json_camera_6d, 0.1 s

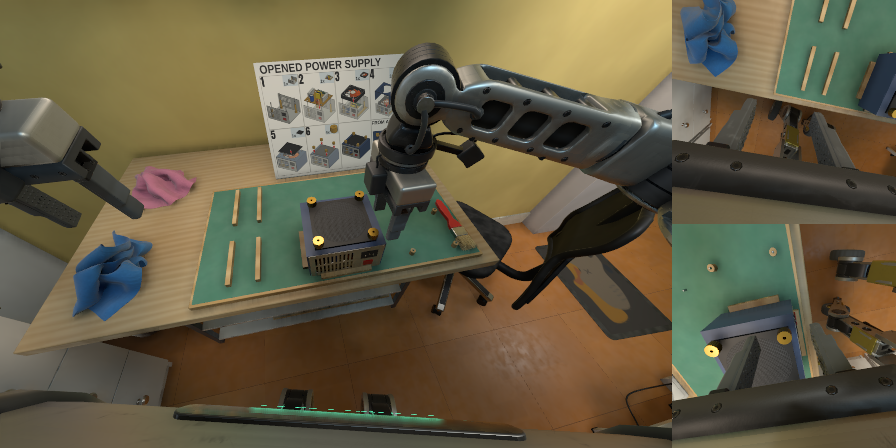R 88 -10 391, 0 62 78, 21 77 -61, 57. L -281 -15 266, -3 49 87, 98 -15 11, 61. Base. Head 3 51. Camera 457, 0 -63 -78
{"right": {"position": [0.088, -0.010, 0.391], "rotation": [0.979, -0.160, 0.129, 0.206, 0.766, -0.609], "gripper": 0.057}, "left": {"position": [-0.281, -0.015, 0.266], "rotation": [-0.186, -0.858, 0.479, 0.982, -0.149, 0.115], "gripper": 0.061}, "base": [0.000, 0.000, 0.000], "head": [0.046, 0.895]}

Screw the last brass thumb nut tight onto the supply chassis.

{"right": {"position": [0.124, -0.024, 0.374], "rotation": [0.978, -0.161, 0.130, 0.206, 0.766, -0.608], "gripper": 0.061}, "left": {"position": [-0.281, -0.015, 0.266], "rotation": [-0.186, -0.858, 0.478, 0.982, -0.149, 0.115], "gripper": 0.061}, "base": [0.000, 0.000, 0.000], "head": [0.045, 0.895]}
